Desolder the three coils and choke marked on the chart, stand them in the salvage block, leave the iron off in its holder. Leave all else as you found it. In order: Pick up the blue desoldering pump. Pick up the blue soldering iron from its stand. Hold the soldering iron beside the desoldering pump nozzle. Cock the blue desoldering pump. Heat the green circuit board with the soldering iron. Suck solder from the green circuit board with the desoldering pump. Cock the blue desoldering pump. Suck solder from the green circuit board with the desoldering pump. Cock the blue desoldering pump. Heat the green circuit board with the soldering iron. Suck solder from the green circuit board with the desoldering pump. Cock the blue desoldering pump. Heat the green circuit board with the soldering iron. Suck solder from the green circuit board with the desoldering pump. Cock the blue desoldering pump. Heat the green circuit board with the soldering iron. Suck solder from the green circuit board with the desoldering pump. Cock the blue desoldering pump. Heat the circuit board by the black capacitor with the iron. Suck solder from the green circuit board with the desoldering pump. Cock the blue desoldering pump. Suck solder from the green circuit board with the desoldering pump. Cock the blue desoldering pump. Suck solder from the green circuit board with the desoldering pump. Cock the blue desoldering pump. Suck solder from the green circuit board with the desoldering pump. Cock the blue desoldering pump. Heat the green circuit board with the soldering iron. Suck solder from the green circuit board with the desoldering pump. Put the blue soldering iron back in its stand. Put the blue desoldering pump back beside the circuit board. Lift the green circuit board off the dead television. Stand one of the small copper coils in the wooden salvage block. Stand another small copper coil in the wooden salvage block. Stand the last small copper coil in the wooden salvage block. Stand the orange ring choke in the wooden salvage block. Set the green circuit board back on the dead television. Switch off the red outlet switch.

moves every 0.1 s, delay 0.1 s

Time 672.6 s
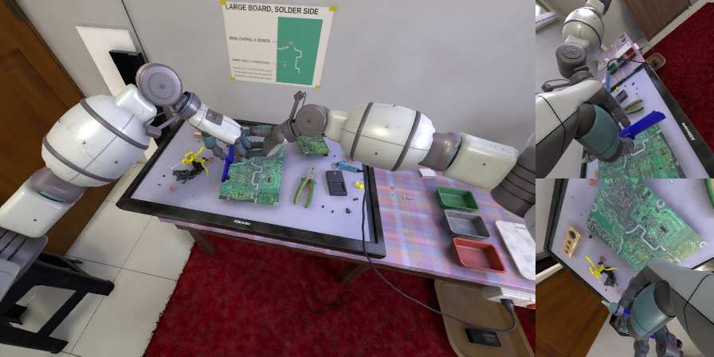C552 R473614379400499506500599512014t522540653i530575654m506576655e619574305 L469615361500599517400499507019t521461653i530420654m506423655e370599283 E500552

hold
hold
Lt500493498i500504499m500504499
Lt499500500i500501500m500501500
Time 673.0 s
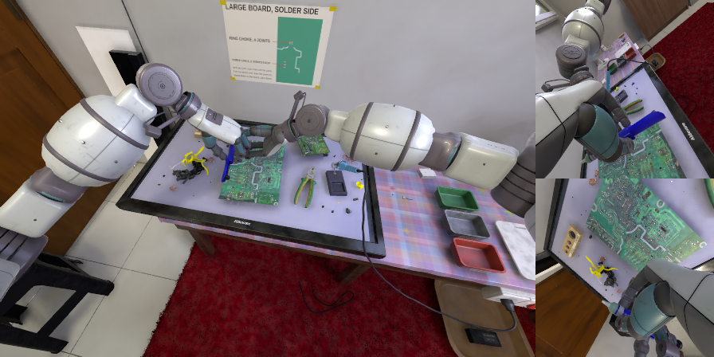C552 R473614379400499506500599512014t521540653i529575654m505575655e619574305 L469615361500599516400499507019t521461653i530420654m506423655e370599283 E500552

Lt500501500i500499500m500499500
hold
Lt500500499i500500499m500498500
hold
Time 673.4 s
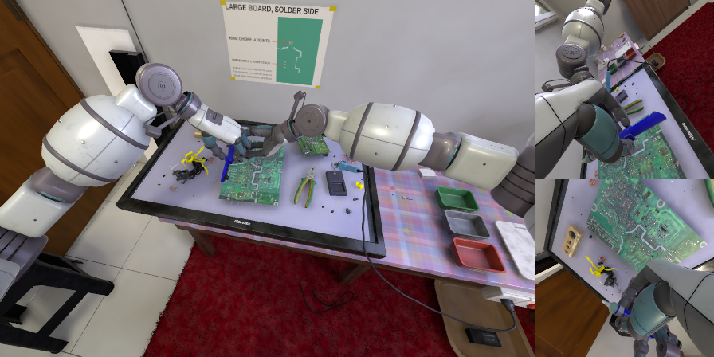C552 R473614379400499506500599512014t521540653i529575654m505575655e619574305 L469615361500599517400499507024t521464653i530417655m506422655e370599283 E500552

Lt500504500i500496500m500495500
Lt500509500i500492500m500491499
Lt500509500i500491500m500491499
Li500496500m500495500
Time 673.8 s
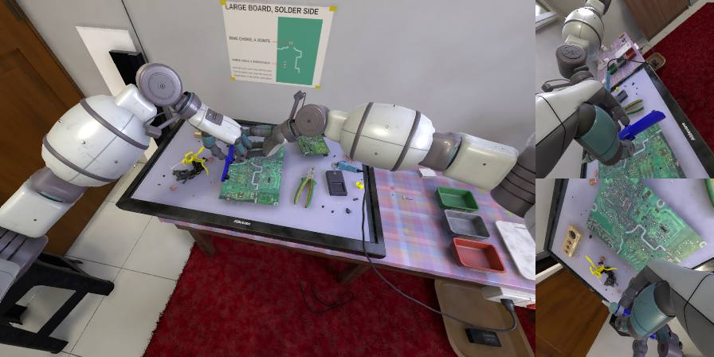C552 R473614379400499506500599512014t521540653i529575654m505575655e619574305 L469615361501599517400499507036t521470653i530411654m506414655e370599283 E500552

Lt500502500i500501500
Li500503500
hold
Lt501499501
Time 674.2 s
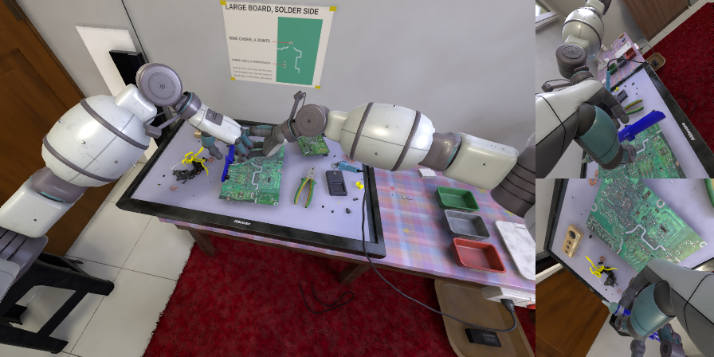C552 R473614379400499506500599512014t521540653i529575654m505575655e619574305 L469615361501599517400499507042t521473653i530411654m506411655e370599283 E500552

L500492499
L500478496
L499465494
L497460493
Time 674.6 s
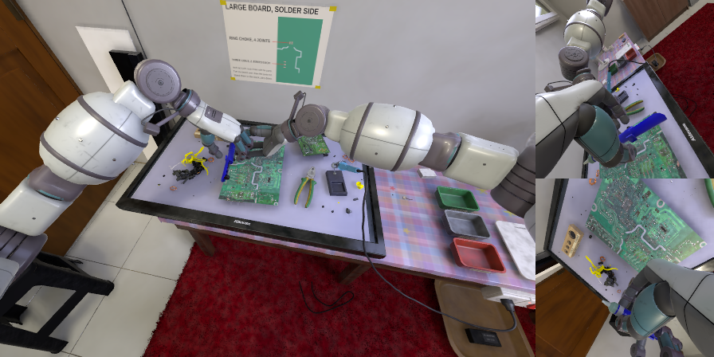C552 R473614379400499506500599512014t521540653i529575654m505575655e619574305 L469611360501599517400499507041t521473653i530411654m506411655e370598284 E500552

L487466497
Rt502528490i500482493 L472477502
R497501498503497499500 L457488507
R491502495508493498500 L448493509
